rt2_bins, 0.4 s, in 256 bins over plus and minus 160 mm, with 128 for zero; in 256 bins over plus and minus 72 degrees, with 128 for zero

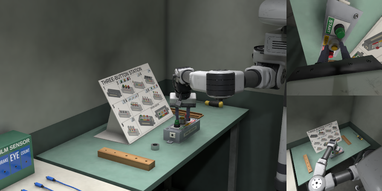R 594 56 81, 15 -27 -95, 87 49 0, 34. Camera -208 1552 675, 54 -80 -28, -83 -56 -1

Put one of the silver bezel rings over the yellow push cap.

0 128 128 128 128 128 128 142
